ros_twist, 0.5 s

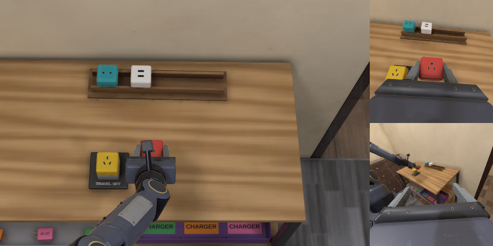R 307 -199 1061, 48 84 -25, 84 -52 -12, 110. L 471 439 886, 74 17 -65, 22 -98 -1, 53. Base. Camera -64 293 2265, 41 6 -91, 22 -98 4

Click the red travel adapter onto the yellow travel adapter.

right_twist: {linear: {x: 0.000, y: 0.000, z: 0.000}, angular: {x: 0.00, y: 0.00, z: 0.00}}
right_gripper: {position: 0.110}
left_twist: {linear: {x: -0.030, y: 0.106, z: -0.002}, angular: {x: 0.01, y: -0.01, z: 0.00}}
left_gripper: {position: 0.044}
cmd_vel: {linear: {x: 0.000, y: 0.000}, angular: {z: 0.000}}
